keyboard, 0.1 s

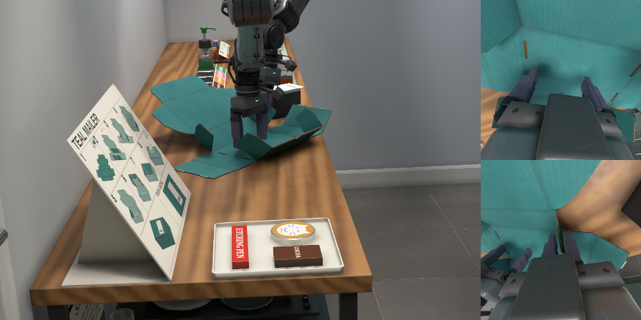R 39 546 2075, -13 97 -20, 51 24 83, 19. L -1 577 1895, 0 100 0, 64 0 76, 88. Base. Camera 607, -2 32 95, 100 5 0

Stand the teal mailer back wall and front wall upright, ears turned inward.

R> x19
